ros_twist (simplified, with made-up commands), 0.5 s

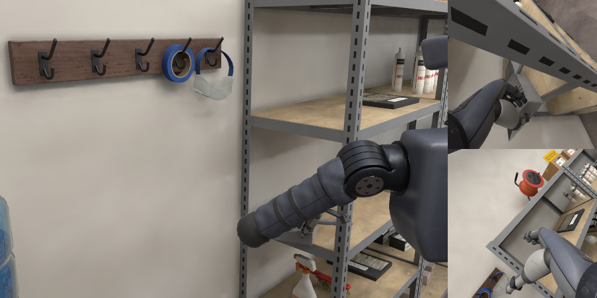R 336 -98 742, 30 95 9, 93 -31 17, 96, tips 15 -12 123, 21 106 124, 4 106 125, -13 107 122, -28 104 102. L 538 226 44, 23 33 -92, -88 48 -5, 19, tips 15 -30 124, 21 -63 126, 4 -64 125, -13 -64 122, -27 -66 109. Camera -882 602 730, 96 -6 -26, -6 -100 1

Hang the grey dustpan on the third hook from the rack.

right_twist: {linear: {x: 0.000, y: 0.000, z: 0.000}, angular: {x: 0.00, y: 0.00, z: 0.00}}
right_gripper: {position: 0.096}
right_thumb: {thumb_x: 0.000, thumb_y: 0.000, thumb_z: 0.000}
right_index: {index_x: 0.000, index_y: 0.000, index_z: 0.000}
right_middle: {middle_x: 0.000, middle_y: 0.000, middle_z: 0.000}
right_ring: {ring_x: 0.000, ring_y: 0.000, ring_z: 0.000}
right_little: {little_x: 0.000, little_y: 0.000, little_z: 0.000}
left_twist: {linear: {x: -0.012, y: -0.017, z: 0.079}, angular: {x: 0.01, y: 0.01, z: 0.00}}
left_gripper: {position: 0.033}
left_thumb: {thumb_x: 0.000, thumb_y: 0.012, thumb_z: 0.000}
left_index: {index_x: 0.000, index_y: -0.012, index_z: 0.000}
left_middle: {middle_x: 0.000, middle_y: -0.010, middle_z: 0.000}
left_ring: {ring_x: 0.000, ring_y: -0.011, ring_z: 0.000}
left_little: {little_x: 0.000, little_y: -0.010, little_z: 0.000}
